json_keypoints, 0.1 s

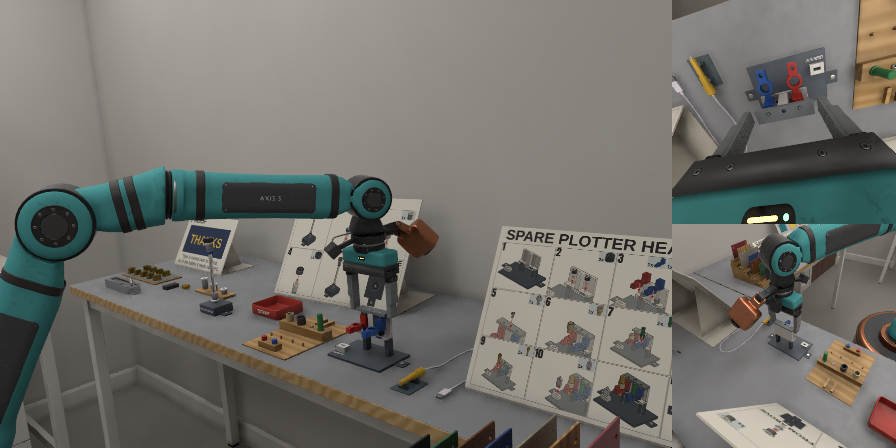R 862 -145 106, -1 0 -100, -28 96 0, 89. Camera 286 -1141 491, 45 88 -18, 88 -46 -8
{"arm": {"points": [862.6, -144.9, 225.7, 877.3, -197.5, 105.8, 846.4, -93.0, 105.6]}}

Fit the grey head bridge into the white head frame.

{"arm": {"points": [862.6, -144.5, 226.4, 877.2, -197.3, 106.5, 846.4, -92.9, 106.2]}}
